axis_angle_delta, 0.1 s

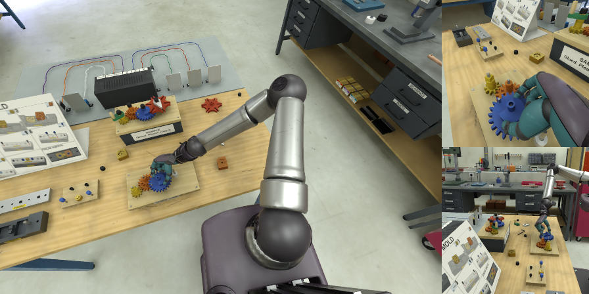R 377 336 76, -46 40 -79, 66 75 0, 29, tips 16 16 125, 15 75 125, 6 45 63, -10 43 56, -22 42 51. Base. Camera 11 142 836, 53 -9 -85, -17 -99 0

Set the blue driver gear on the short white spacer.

position: 0.0 0.0 -0.7; gripper: 1.4; thumb: 0.1 1.6 -0.2; index: 0.2 -1.6 -0.3; middle: 0.0 -0.1 0.1; ring: 0.0 0.0 0.0; little: 0.1 -0.1 0.1
